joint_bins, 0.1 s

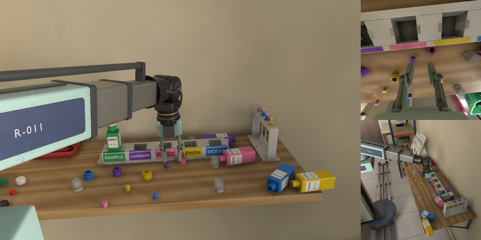R joints 30 80 98 98 -1 -77 -27, 618 -332 49, 4 -4 -100, -6 -100 4, 34. Torso joints 702. Camera -198 -315 530, 91 -5 -40, -7 -100 -3

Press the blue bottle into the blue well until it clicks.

134 127 124 124 127 140 133 103 128
